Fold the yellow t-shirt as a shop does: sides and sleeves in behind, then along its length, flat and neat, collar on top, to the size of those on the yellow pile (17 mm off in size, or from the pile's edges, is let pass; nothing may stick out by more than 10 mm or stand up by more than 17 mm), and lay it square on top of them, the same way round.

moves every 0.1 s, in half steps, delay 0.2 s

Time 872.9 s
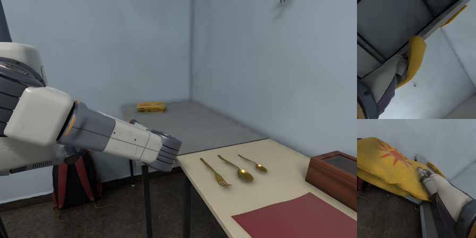C518 R436607471488590542475456586028t552605574i526643597m504653602r482645597l460623586e489564360 L408582470541413527428451451029t556396575i527356597m504347602r482355597l460377584e325588380

R497476500502500501500t504499500
R496480499
R496484499
R490486497
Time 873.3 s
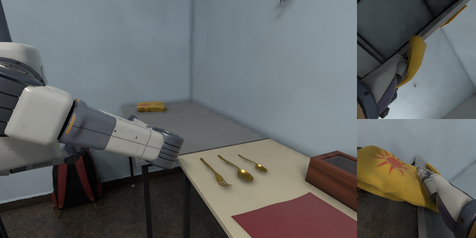C518 R435602472488590543475455586030t555604574i527644597m504653602r482645597l460623586e490562360 L408582470541413527428451451029t556396575i527356597m504347602r482355597l460377585e325588380

R480488493502502501500e496508499 L500498500
R470490490503504500500t501499500 L498498499
R462492487503506500500 L498496499
R462492487502506501500t501500500 L498496499
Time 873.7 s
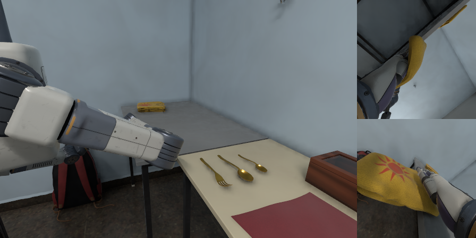C518 R432600470488589544477455586030t555604574i527644597m504653602r482645597l460623586e489564360 L408582470541413527428451451029t556396575i527356597m504347602r482355597l460377585e325588379

R462496487502506501500 L498496499
R466502489500506500500t499500500 L497496500
R466508489500504500500 L497496500500500497500
R468510489500504500500 L498496499
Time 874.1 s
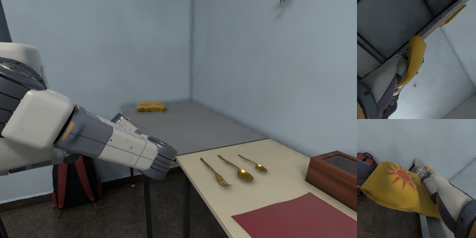C518 R424599467490589545481454587030t556604574i527644597m504653602r482645597l460623586e484571359 L407581470541413527428451451029t556396575i527356597m504347602r482355597l460377585e325587379

R473512489500504500500
R476514492501504498500 L500498500
R482516494
R490518497
